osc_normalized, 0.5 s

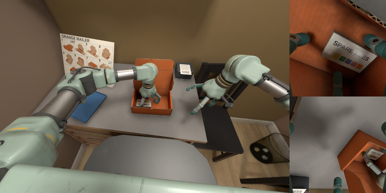R 458 -236 138, 3 28 -96, -3 96 28, 142, tips 0 -82 147, 71 41 147, -71 41 146. L 509 23 34, 0 0 -100, -88 48 0, 93, tips 0 54 146, 50 -29 146, -46 -26 147. Base. Head 5 52. Camera 102 5 613, 61 6 -79, 9 -100 0

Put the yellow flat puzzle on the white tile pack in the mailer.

[0.000, 0.000, 0.000, 0.000, 0.000, 0.000, -1.00, 0.000, 0.000, 0.000, 0.000, 0.000, 0.000, 0.000, 0.000, 0.000, -0.260, 0.107, 0.344, 0.000, 0.000, 0.000, -0.30, 0.000, 0.000, 0.000, 0.000, 0.000, 0.000, -0.007, -0.004, -0.001, 0.000, 0.000, 0.000, 0.000, 0.000]
